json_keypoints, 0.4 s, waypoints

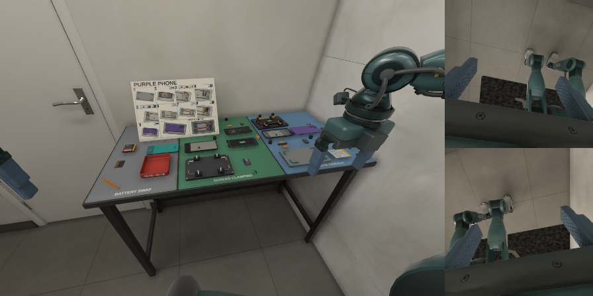R 348 -331 228, 0 0 -100, 0 -100 0, 110. L 355 327 273, 0 0 -100, 0 -100 0, 110. Base. Head -11 36. Camera 115 -17 494, 79 -15 -59, -19 -98 0
{"right": {"points": [347.5, -331.4, 348.0, 347.6, -266.4, 228.0, 347.6, -396.4, 228.0]}, "left": {"points": [355.3, 326.6, 393.1, 355.3, 261.5, 273.1, 355.3, 391.5, 273.0]}, "base": [0.0, 0.0, 0.000], "head": [-0.192, 0.635]}

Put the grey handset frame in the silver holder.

{"left": {"points": [355.4, 326.2, 393.1, 355.4, 261.2, 273.1, 355.3, 391.2, 273.1]}, "base": [17.2, -7.4, 0.000]}
